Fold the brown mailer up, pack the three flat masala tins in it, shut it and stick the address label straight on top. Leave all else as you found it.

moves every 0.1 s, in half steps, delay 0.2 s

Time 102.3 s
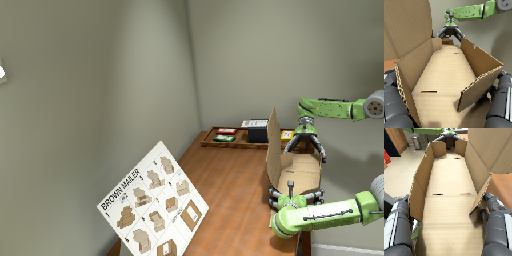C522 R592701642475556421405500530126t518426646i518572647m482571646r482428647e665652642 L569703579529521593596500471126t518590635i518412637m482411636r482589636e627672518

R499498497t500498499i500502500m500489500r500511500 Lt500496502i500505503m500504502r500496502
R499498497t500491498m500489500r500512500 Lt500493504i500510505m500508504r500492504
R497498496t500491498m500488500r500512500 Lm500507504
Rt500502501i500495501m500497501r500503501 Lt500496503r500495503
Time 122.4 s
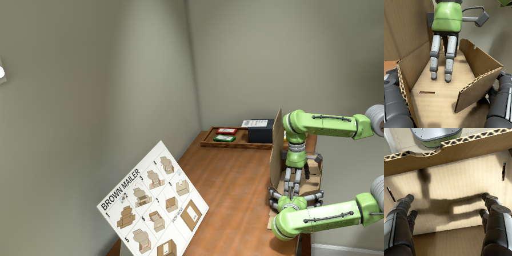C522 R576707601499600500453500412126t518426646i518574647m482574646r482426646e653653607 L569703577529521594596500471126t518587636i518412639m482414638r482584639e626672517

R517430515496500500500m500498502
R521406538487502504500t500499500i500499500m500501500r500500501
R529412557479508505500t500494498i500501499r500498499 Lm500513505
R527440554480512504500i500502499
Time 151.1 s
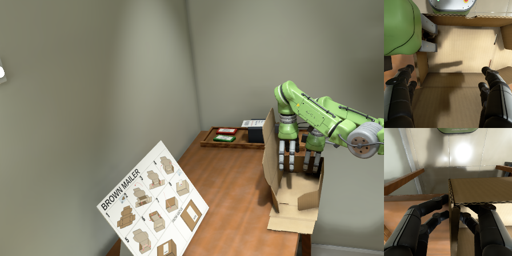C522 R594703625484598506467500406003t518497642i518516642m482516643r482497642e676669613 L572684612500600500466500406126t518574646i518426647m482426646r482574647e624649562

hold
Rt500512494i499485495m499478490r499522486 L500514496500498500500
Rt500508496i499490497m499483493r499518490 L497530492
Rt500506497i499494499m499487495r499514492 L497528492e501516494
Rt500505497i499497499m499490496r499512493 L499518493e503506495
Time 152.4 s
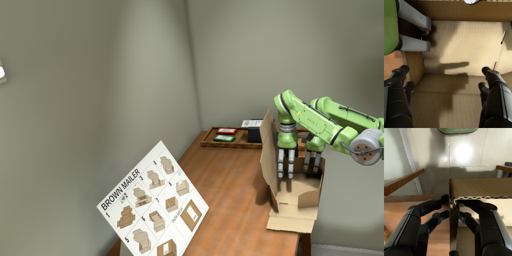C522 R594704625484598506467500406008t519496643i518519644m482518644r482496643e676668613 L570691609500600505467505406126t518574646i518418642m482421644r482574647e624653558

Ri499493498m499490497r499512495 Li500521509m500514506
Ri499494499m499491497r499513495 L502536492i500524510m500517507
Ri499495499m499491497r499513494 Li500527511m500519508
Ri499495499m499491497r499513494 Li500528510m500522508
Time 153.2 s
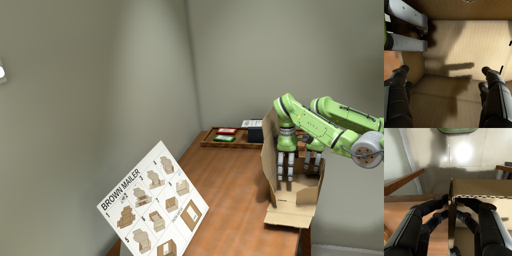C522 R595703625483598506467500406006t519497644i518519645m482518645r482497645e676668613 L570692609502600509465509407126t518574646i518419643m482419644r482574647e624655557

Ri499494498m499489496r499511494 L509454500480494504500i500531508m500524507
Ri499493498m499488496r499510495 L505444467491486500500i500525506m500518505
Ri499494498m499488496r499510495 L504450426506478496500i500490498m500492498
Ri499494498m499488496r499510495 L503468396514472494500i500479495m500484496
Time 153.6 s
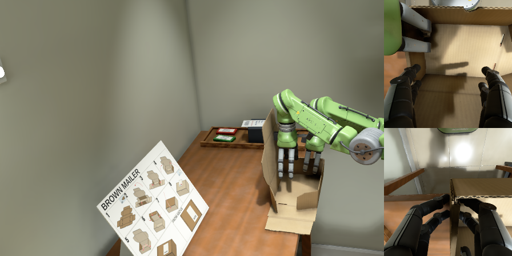C522 R594704625484598506467500406006t519498643i518519645m482519645r482498644e676668613 L570686609502600504468505405110t518574647i518448652m482442651r482574647e624649557

Rt501503499i499494498m499489496r499510495 L501480395517474493500i500478494m500484495
Ri499494498m499489496r499510495 L501490436512484495500m500491497
Ri499494498m499489496r499510495 L500496478
Ri499494498m499489496r499510495 Lm500498499
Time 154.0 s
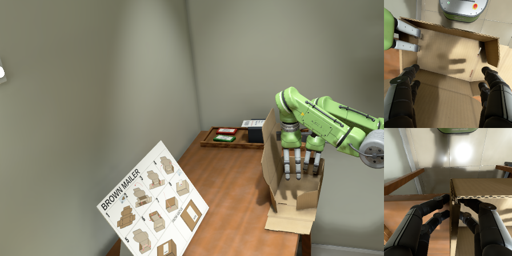C522 R594703625483598506467500406006t519498644i518519645m482518645r482498644e677668613 L571680589504599516487517402126t518574646i518430648m482429648r482574647e628650542

Ri499494498m499489496r499510495 L501500503498500499500
Rt500502499i499494498m499489496r499510495
Rt500492503i499502501m499498500r499499500 L504498497
Rt499469509i499521506m499517505r499477507
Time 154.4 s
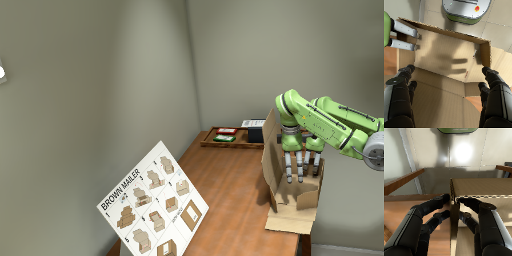C522 R594703625484598506467500406006t519498644i518519645m482518645r482498644e676668613 L570680589505598516488517402126t518574646i518427647m482427647r482574647e628649542

Rt499451509i500541505m500538506r500457508
Rt499446501i500547500m500546502r500436501
Rt500460495i500532497m500540497
Rt500476494i500519496m500524495r500468494
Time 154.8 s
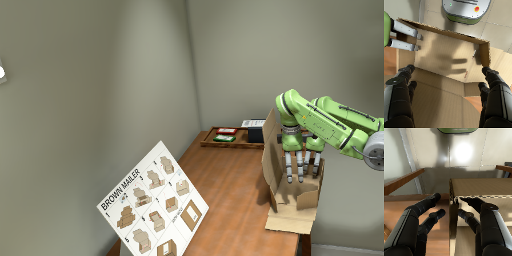C522 R594703625483598506467500406053t519469653i518538651m482534650r482478651e677668613 L570680588505599516488517402126t518574646i518427647m482426646r482574647e628649542

Rt500490497
Rt500495498
Rr500498499
Rt500498499e493508501 L502498496501498498500t500496500i500502499m500503500r500497499
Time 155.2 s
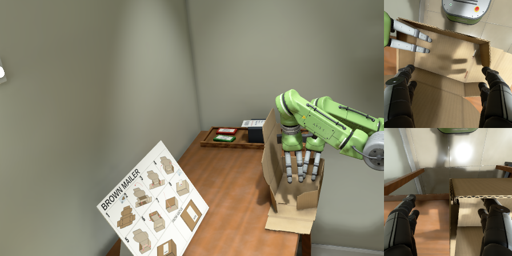C522 R594703625484598506467500406126t518428648i518573647m482573647r482427647e677668613 L570680588505599516488517402126t518574646i518427647m482426646r482574647e628649542

R495500497498500495500 L501498480506488492500t500491500i500508499m500509500r500491499
R487498496496500491500 L499500462510476485500t500488500i500512500m500512500r500489499
R485496495496502489500t500501500 L496498453512472481500t500489500i500512500m500511500r500489500
R485498495496502489500 L496498453513472479500t500492500i500512500m500511500r500488500
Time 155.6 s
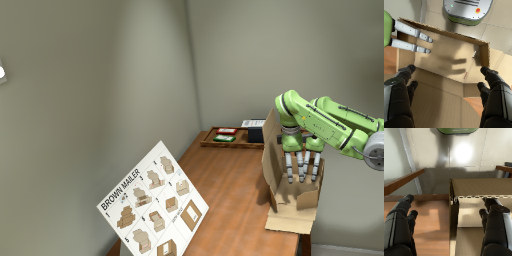C522 R593703625486599505467500406126t518425646i518573647m482574647r482426647e673667614 L570679586508598520495520402119t518567647i518432647m482433647r482567647e628648539

R484498496496502489500 L498498454513472479500t500495500i500512500m500511500r500488500
R486498497496502489500 L500498455512472481500t500496500i500512500m500511500r500488500
R486500497496500491500 L500498455512472481500t500495500i500511500m500511500r500489500
R488502496497500492500 L500498455512472481500t500493500i500505500m500505500r500495500
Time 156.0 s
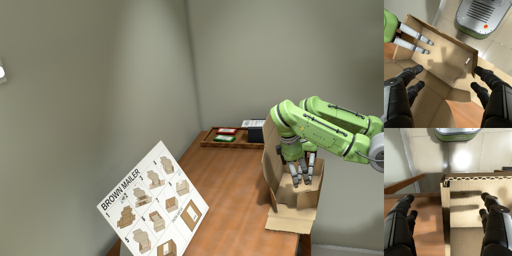C522 R590703624495600502465500406126t518426647i518573647m482574647r482426647e665663614 L570679576517593532520528406094t518557647i518447647m482447647r482553647e628646531

R495506497 L500498455512472481500t500492500i500504500m500505500r500496500
R499506497 L498498454512472481500i500501500m500501500r500499500
R503506499 L497500456513472479500t500496500i500513499m500513499r500487499
R502508501 L496504458513472479500t500501500i500501500m500501500r500499500
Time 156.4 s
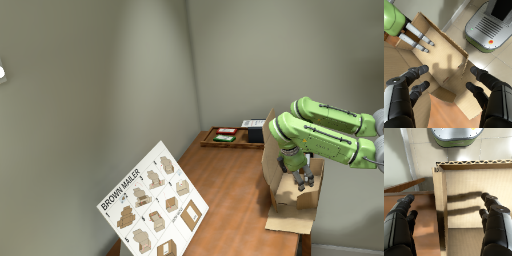C522 R587705623500600501465501406126t518426646i518573647m482574647r482426647e662661615 L569679567522587544544532416078t518549647i518455647m482454647r482545647e629644524

R502508501498500499500 L495510462511472479500t501500500i500501500m500501500r500499500
R502506501 L490514466511474479500t500497500i500495500m500495500r500505500
R502508501 L484520470510474476500i500497500
R502508501 L480528472510476476500
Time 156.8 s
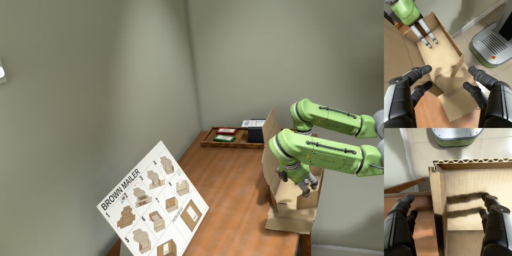C522 R587706623500600500465500406126t518426646i518573647m482574647r482426647e662662615 L568680558524579557565530431073t519547647i518459646m482458647r482542647e628643518

R502508501 L473534478508476475500
R503510499 L469542482508476475500
R503512499m500499500 L468546484509478473500
R503514499 L467548486507478472500
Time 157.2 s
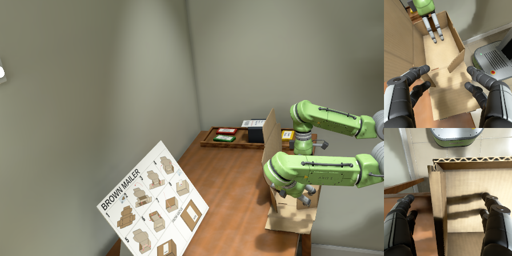C522 R587707623500600499465499406126t518426646i518574647m482575646r482426647e662662615 L563687553527569567582520446072t518544647i518457646m482456646r482544646e621644514

R503518499e499502497 L464548487507478472500e451518482
R503520499e499500497 L466546487506480474500e455522482
Rm500499501e499502497 L479528492503488486500e474512489
R504520500504502497500m500499501
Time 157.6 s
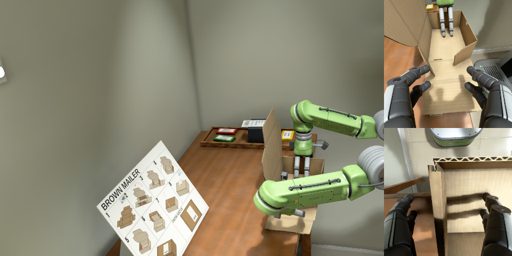C522 R587708623499600499466498406126t519426646i518574646m482575646r482425646e662662615 L556696550530559575591506459072t518544647i518457646m482456646r482544646e613646511

Rt500501501r500502501 L501502503499498502500
L501500503
Rm500498501 L502500505t500503500i500497500m500497500r500503500
L504504527
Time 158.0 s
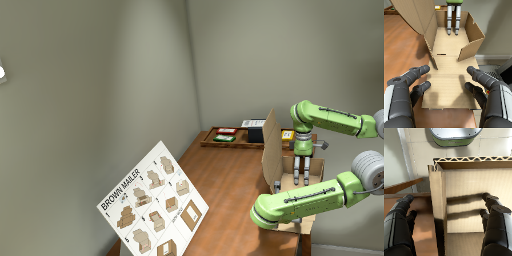C522 R587708623499600498466498406126t519425646i518574646m482575646r482425646e662662615 L554699549529556578593500464072t518544647i518457646m482456646r482544646e610648509

Rr500502501 L514510547t500502500m500498500
Re499518497 L526506547e513510513
Rr500503501e499516497 L537502539e537520516
L538500535500500500500e541524516
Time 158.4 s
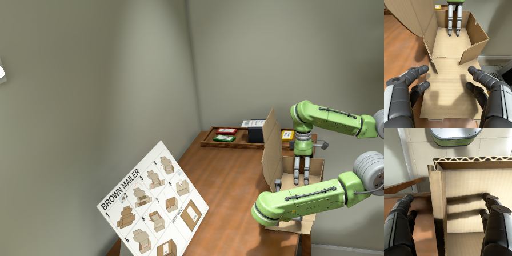C522 R587708623499600499466498406126t519425647i518574646m482575646r482425646e662662615 L556701555529556578593500464077t518546647i518454646m482454646r482546646e613650513

Rt499502501m500497501 L536502536e535520515
Ri500498501 L523500534e522512513
L516502535e513510513
L511500532e510508512
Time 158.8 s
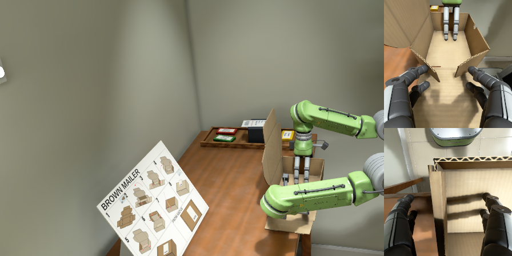C522 R587708623499600499466498406126t519426647i518575646m482575646r482426646e662662615 L563701563529556577594501465078t518546647i518453646m482454646r482546646e621654516

Rt500502500r500503501 L512500530
Rm500497501 L511500532
L512500533
L512500533
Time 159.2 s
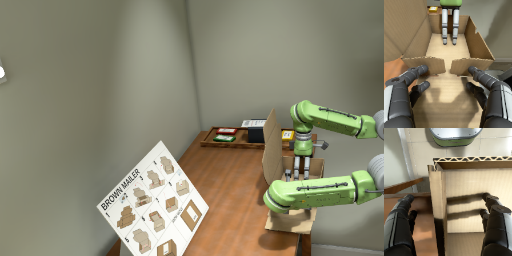C522 R587708623499600499466498406126t518426646i518575646m482575646r482426646e662662615 L566701569529556578594501465077t518547647i518453646m482454646r482546646e624656518

Ri500497501m500496502 L513500531
L513500531
L512500530
Rr500504501 L512500530t501501499
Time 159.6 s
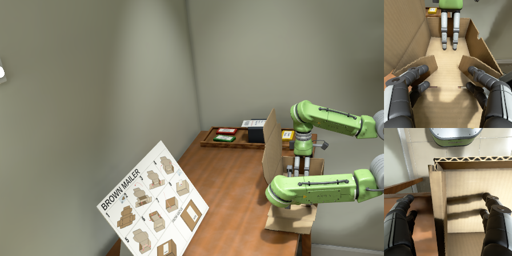C522 R587708623499600499466498406126t518426646i518575646m482575646r482426646e662662615 L568701576529556577593501464076t518546647i518454646m482454646r482546646e626657521

Ri500497502 L510500530
Rt499502502 L506500519t501501500i500499501
Rm500495502
Ri500496502
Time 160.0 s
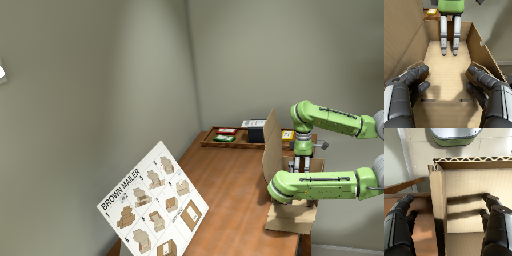C522 R587708623499600499466498406126t518426646i518575646m482575646r482426646e662662615 L571701582529556578593501464076t519546646i518454646m482454646r482546646e628658523

Rt500503501 Lt500501500i500499500
hold
Rt500503500
Ri500496501r500502501 Lt499501500
hold
Rr500502502 L499502502i500499499
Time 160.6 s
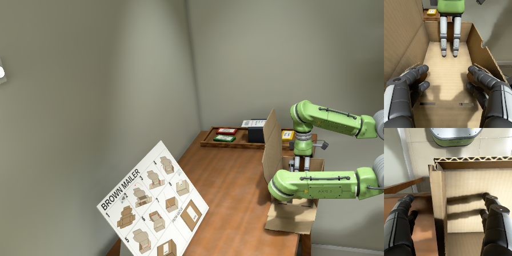C522 R587708623499600499466498406126t518426647i518575647m482574647r482427646e662662615 L571701582529556578593501464077t519546646i518454647m482454646r482546646e628658523

Rm500495502r500502502
R504520500
Rr500502501
Li500498499
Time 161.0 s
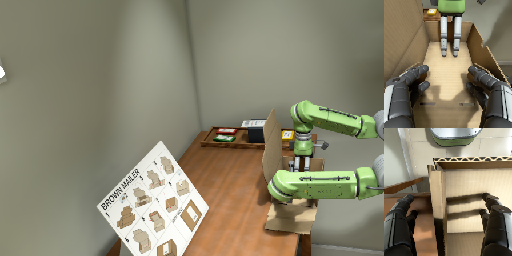C522 R587708623499600499466498406126t518426646i518574646m482574647r482426647e662662615 L571701583529556578593501464076t518546646i518454646m482454646r482546646e628658523

Ri500496502
Lt500504500i500495500m500497500r500503500
Rt500502502 L498500495t500505500i500494500
L488500470i500494500
Rm500495501r500501500 L472500430
L465500404502500501500i500497500
